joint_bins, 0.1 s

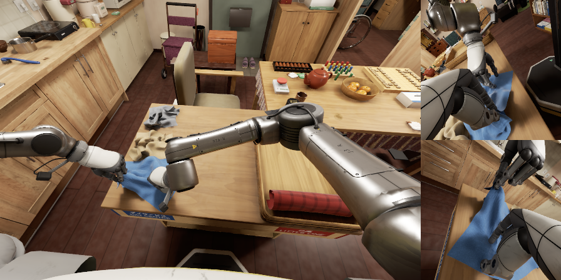R joints 72 12 -88 102 -142 56 -124, 378 200 16, 0 0 -100, 47 88 0, 20, tips 15 26 134, 17 77 135, 7 47 78, -11 44 70. L joints 43 98 -73 135 109 -33 -55, 382 345 87, 0 0 -100, -12 99 0, 0, tips 17 -40 135, 18 -55 136, 7 -48 68, -11 -47 60. Torso joints 745. Base. Camera 130 8 639, 63 4 -77, 7 -100 0

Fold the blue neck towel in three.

128 131 128 129 129 127 127 51 128 128 128 128 128 128 128 128 128 128 128 128 129 126 129 127 129 126 128 1 128 128 128 128 128 128 128 128 128 128 128 128 127 128 128 128
